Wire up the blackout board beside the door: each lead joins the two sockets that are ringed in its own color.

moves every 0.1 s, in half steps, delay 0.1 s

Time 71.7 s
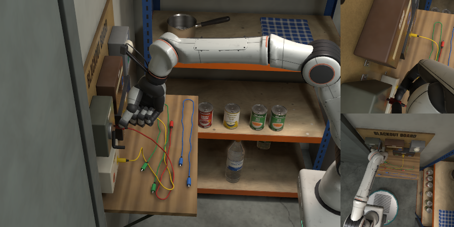C540 R464731501451562439502571570000t524552655i526579657m509564590r485561580l469559572e600665492

R492490504
R490490502
R490494500
R488496498
R490498502
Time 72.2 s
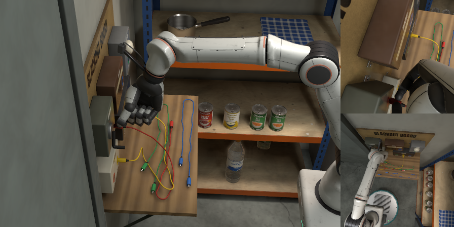C540 R462731501451562439503571570000t523552655i526579657m509564590r486561580l469559572e598666492

R492498504
R490496506
R488496506
R488496504t505523487i505477485m500500499
R488496500
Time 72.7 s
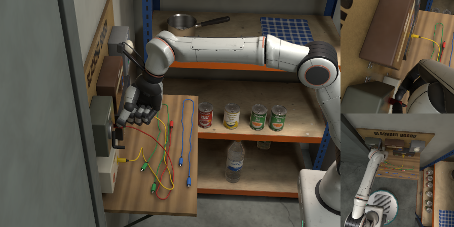C540 R462730501451562439503571570000t522552655i526579657m509564589r486561580l469559572e597666493

hold
hold
R498498500t505518490i504481488
R504498500t502507497i501492496
Rt500499500i499500500
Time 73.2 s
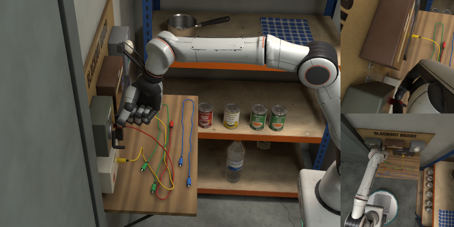C540 R462730501450562439502571570000t521552655i526579658m510564589r486561580l469559572e598666492

R504496502i500501500
R504496502t500498500i500502500
R506494502t500497500i500503500
R510490508t500495500i499506500m500499502r500499501l500499501
R514484514502502500500t502493500i499508499m500499508r500497504l501498505
